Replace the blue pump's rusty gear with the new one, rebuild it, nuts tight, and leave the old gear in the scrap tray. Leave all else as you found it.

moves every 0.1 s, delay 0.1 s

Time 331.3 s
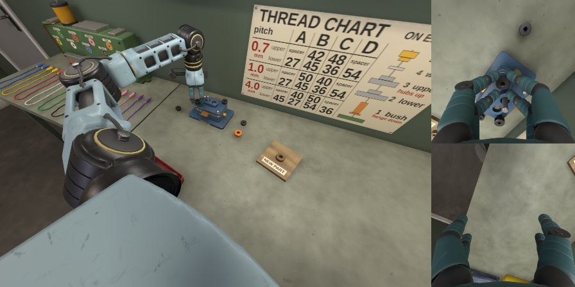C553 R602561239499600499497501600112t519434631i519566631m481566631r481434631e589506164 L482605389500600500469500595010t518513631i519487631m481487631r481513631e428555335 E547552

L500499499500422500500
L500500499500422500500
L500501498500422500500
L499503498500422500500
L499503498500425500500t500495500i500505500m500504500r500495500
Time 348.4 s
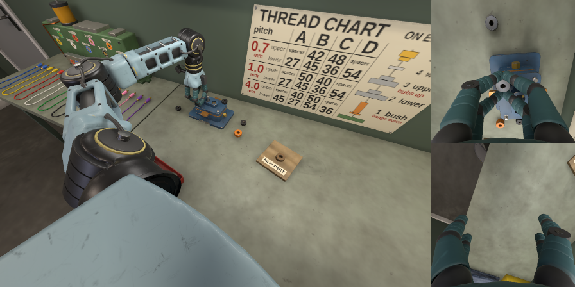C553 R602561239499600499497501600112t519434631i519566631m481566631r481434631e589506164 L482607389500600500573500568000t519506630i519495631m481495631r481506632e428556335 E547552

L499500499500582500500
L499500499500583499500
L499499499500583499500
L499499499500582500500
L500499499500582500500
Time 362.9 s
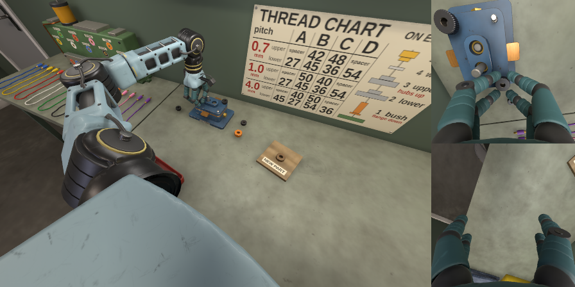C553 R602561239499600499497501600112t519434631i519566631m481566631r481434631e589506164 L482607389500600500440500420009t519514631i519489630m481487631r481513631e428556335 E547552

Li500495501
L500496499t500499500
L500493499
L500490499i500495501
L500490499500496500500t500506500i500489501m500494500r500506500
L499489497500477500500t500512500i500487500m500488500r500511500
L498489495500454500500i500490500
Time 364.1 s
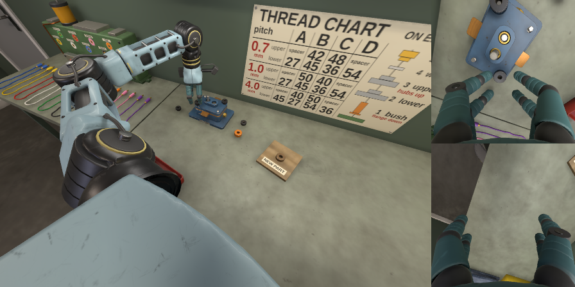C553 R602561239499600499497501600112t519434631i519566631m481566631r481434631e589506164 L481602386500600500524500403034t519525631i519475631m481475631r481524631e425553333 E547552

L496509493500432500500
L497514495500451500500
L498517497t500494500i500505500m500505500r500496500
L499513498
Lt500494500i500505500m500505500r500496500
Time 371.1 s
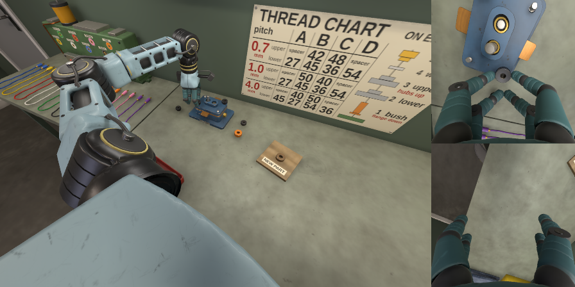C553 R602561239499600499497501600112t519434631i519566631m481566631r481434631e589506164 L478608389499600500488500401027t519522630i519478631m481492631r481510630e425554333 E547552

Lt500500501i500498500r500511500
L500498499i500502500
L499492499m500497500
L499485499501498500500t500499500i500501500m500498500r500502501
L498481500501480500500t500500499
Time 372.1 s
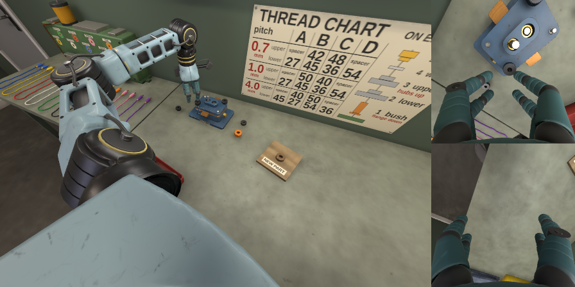C553 R602561239499600499497501600112t519434631i519566631m481566631r481434631e589506164 L476601391500600500548500412033t519525631i519476631m481476631r481525631e425554334 E547552

L487497507500427500500
L487499508500426500500
L486501508501426500500
L486503508501426500500
L486504508501427500500
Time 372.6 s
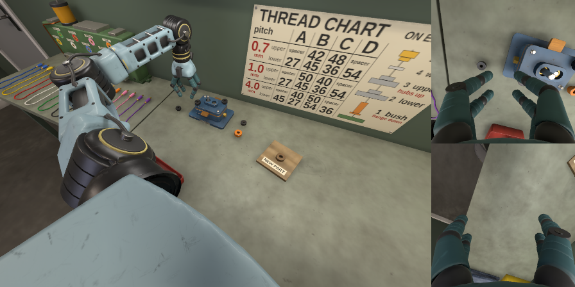C553 R602561239499600499497501600112t519434631i519566631m481566631r481434631e589506164 L471600394500600499600500494033t519525631i519476631m481476631r481525631e425553333 E547552

L486506508500427500500
L486508508500426500500
L486510508500426500500
L487512508500426501500
L488514508500427501500
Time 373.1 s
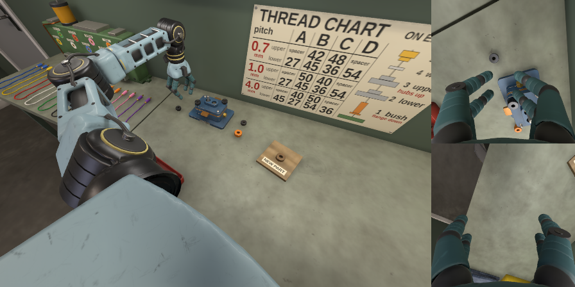C553 R602561239499600499497501600112t519434631i519566631m481566631r481434631e589506164 L466604398501600500559500581033t519525631i519476631m481476631r481525631e425553333 E547552

L489517507500427501500
L490520506500427500500
L492522504501431500500
L494523502501439500500
L497517500500457500500
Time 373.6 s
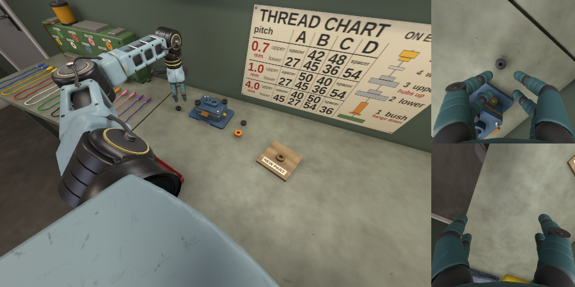C553 R602561239499600499497501600112t519434631i519566631m481566631r481434631e589506164 L462610401500600500475500597033t519525631i519476631m481476631r481525631e425555333 E547552

L499510500500475500500
L499503499
hold
L500499498
hold
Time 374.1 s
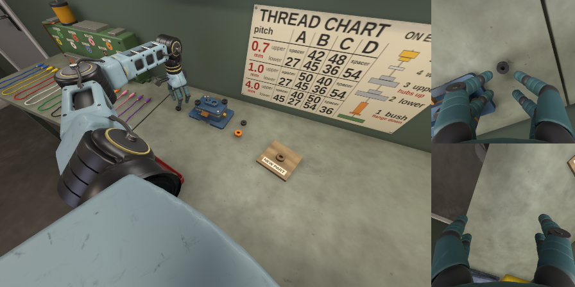C553 R602561239499600499497501600112t519434631i519566631m481566631r481434631e589506164 L461615401500600500440500580033t519525631i519476631m481476631r481525631e425555333 E547552

L500500498
L500508499
L500518499
L500524498
L501524498
L500516498
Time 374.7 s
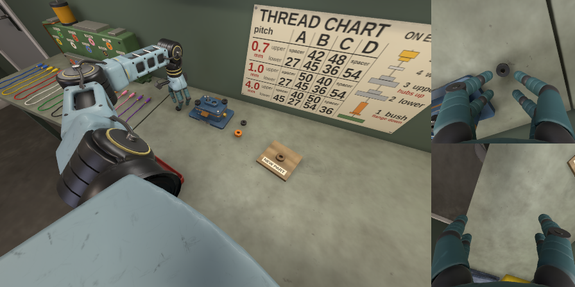C553 R602561239499600499497501600112t519434631i519566631m481566631r481434631e589506164 L461620401500600500440500580033t519525631i519476631m481476631r481525631e426557334 E547552

L500508499
hold
Lt500495500i500504500m500504500r500495500
Lr500494500
Lt500495500i500504500m500504500
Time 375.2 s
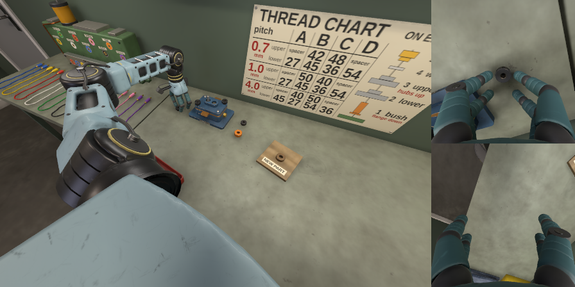C553 R602561239499600499497501600112t519434631i519566631m481566631r481434631e589506164 L461624401500600500440500580029t519522631i519477631m481477631r481523631e426558334 E547552

Lt500495500i500504500m500504500r500494500
Lt500495500i500504500m500504500r500494500
Lt500501500i500499500m500504500r500494500
Lm500504501r500494500
Lm500504501r500494500
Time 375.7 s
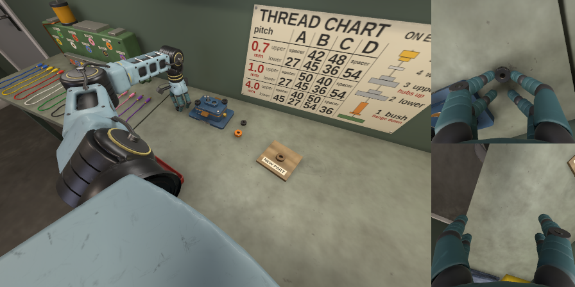C553 R602561239499600499497501600112t519434631i519566631m481566631r481434631e589506164 L461624401500600500440500580023t519519632i519479631m481482631r481515631e426558334 E547552

Lm500505500r500494500
Lm500506500r500494500
Lm500506500r500494500
Lm500506500
Lm500506500
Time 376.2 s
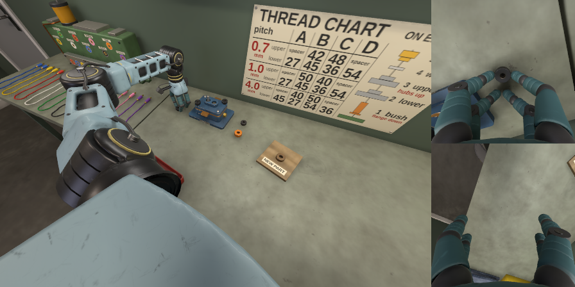C553 R602561239499600499497501600112t519434631i519566631m481566631r481434631e589506164 L461624401500600500440500580026t519520631i519478631m481490631r481506631e426558334 E547552

Lt500497499i500503499m500504498r500496498
Lt500492498i500511497m500511495r500488494
Lt500495500i500505500m500504499r500499499
Lt500497499i500505499m500507497r500493497
Lt500493497i500512496m500514493r500486493
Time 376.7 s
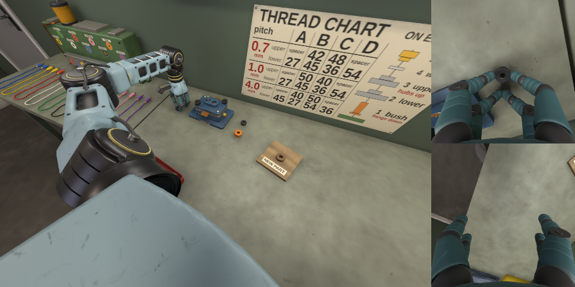C553 R602561239499600499497501600112t519434631i519566631m481566631r481434631e589506164 L461624401500600500440500580022t519518631i519480631m481492632r481505631e426558334 E547552

Lt500488495i500520492m500521489r500479489
L500496498i500519492m500520489
L500492498i500519492m500520489r500480489
L500486498
L500483499
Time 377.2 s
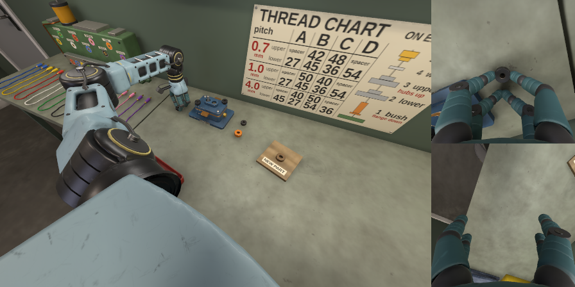C553 R602561239499600499497501600112t519434631i519566631m481566631r481434631e589506164 L461623401500600500440500580020t519517630i519481631m481493631r481504631e426557333 E547552

L500486499
L500491499
hold
hold
hold
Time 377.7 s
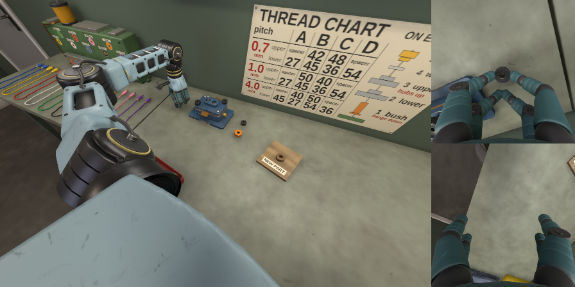C553 R602561239499600499497501600112t519434631i519566631m481566631r481434631e589506164 L461619401500600500440500580020t519517630i519481630m481493631r481504631e426556333 E547552

L502489499500494500500
L505479499500486500500
L514468501500473500500
L524462503500462500500
L538461506500449500500
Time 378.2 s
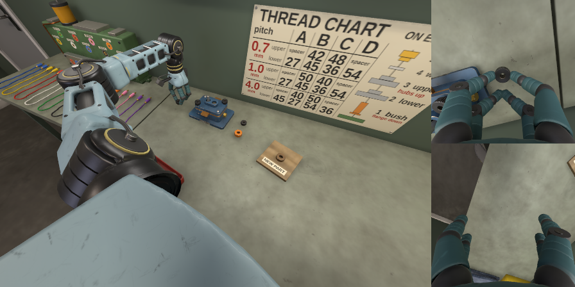C553 R602561239499600499497501600112t519434631i519566631m481566631r481434631e589506164 L465611402500600500423500564020t519517630i519481630m481493631r481504631e428557335 E547552

L549465508500441500500e542515520
L554474509500437500500
L552484508500438501500
L541496506501445501500
L529505504501454500500
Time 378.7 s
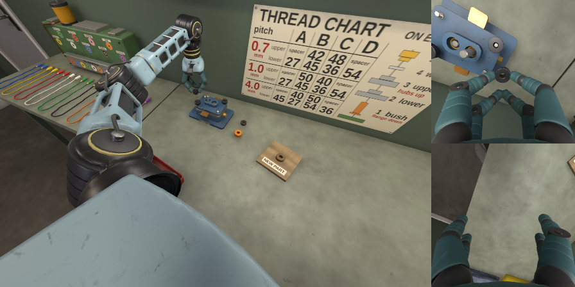C553 R602561239499600499497501600112t519434631i519566631m481566631r481434631e589506164 L483602405500600499401500490020t519517630i519481630m481493631r481504631e444562341 E547552

L516507501501469500500
L507505500
L502502499
hold
hold
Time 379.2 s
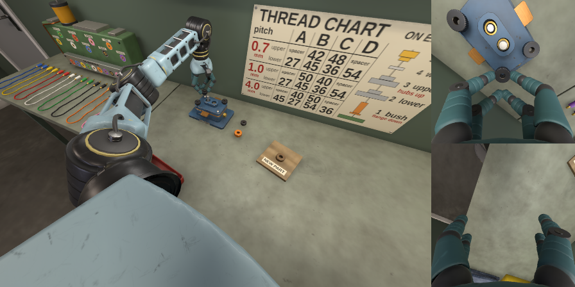C553 R602561239499600499497501600112t519434631i519566631m481566631r481434631e589506164 L487604406500600500407500464020t519517630i519481630m481493631r481504631e447564342 E547552

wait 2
L500501499
L500503499
L500504499
L500504499
L500504499
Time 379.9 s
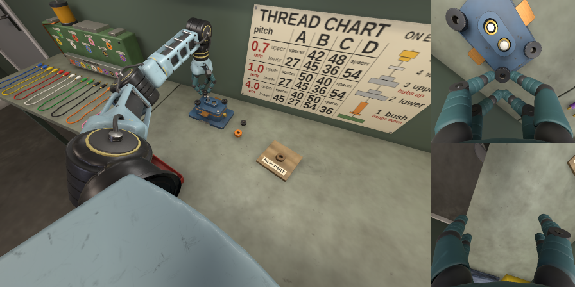C553 R602561239499600499497501600112t519434631i519566631m481566631r481434631e589506164 L487605406500600500407500464020t519517630i519481630m481493631r481504631e448564342 E547552

L500504498
hold
hold
hold
L502500499500511500500
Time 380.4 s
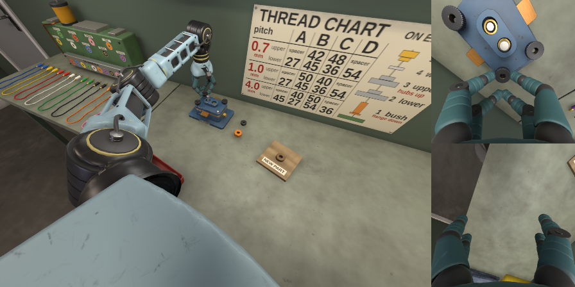C553 R602561239499600499497501600112t519434631i519566631m481566631r481434631e589506164 L488607406500600500407500464020t519517630i519481630m481493631r481504631e447564342 E547552

L504499500500522500500t500490496i500517493m500519490r500481489
L505499500500531500500
L506499500500535500500t500490497i500516494m500518491r500482490
L506499499500536500500
L506499498500537500500
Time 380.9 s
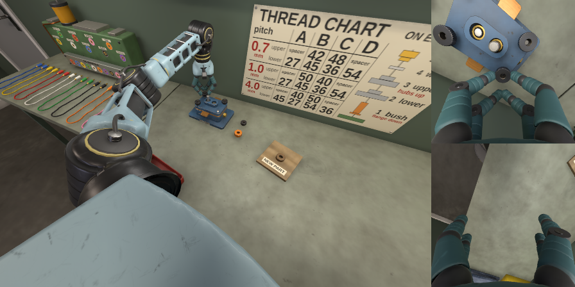C553 R602561239499600499497501600112t519434631i519566631m481566631r481434631e589506164 L489607406500600500400500495020t519518630i519481630m481493631r481504631e449564342 E547552

L506499498500537500500i500515495r500483491
L506499497501536500500
L506499497501536500500
L505499496500534500500t500493497i500512496m500513493r500487493
L504499497500525500500t500497499i500504499m500505498r500495498
